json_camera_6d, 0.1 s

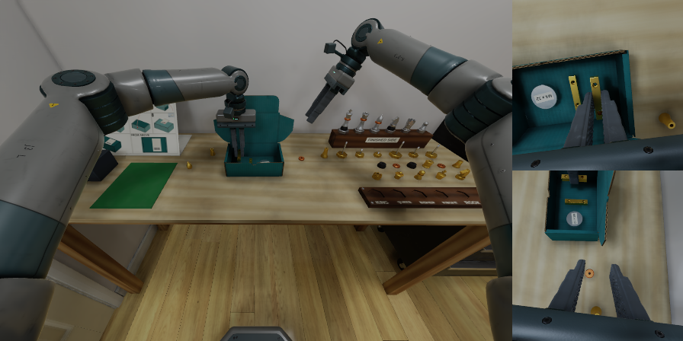R 203 -202 639, -44 65 62, 12 -64 76, 40. L -66 -69 673, 0 76 65, -100 1 -1, 12. Base. Head 0 40. Camera 451, 0 -76 -65
{"right": {"position": [0.203, -0.202, 0.639], "rotation": [-0.892, -0.404, -0.201, 0.120, -0.641, 0.758], "gripper": 0.040}, "left": {"position": [-0.066, -0.069, 0.673], "rotation": [0.010, 0.647, -0.763, -1.000, 0.007, -0.007], "gripper": 0.012}, "base": [0.000, 0.000, 0.000], "head": [-0.001, 0.701]}

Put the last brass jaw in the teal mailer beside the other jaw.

{"right": {"position": [0.203, -0.202, 0.639], "rotation": [-0.893, -0.403, -0.200, 0.119, -0.641, 0.758], "gripper": 0.040}, "left": {"position": [-0.068, -0.038, 0.700], "rotation": [0.009, 0.647, -0.762, -1.000, 0.008, -0.006], "gripper": 0.007}, "base": [0.000, 0.000, 0.000], "head": [-0.002, 0.700]}
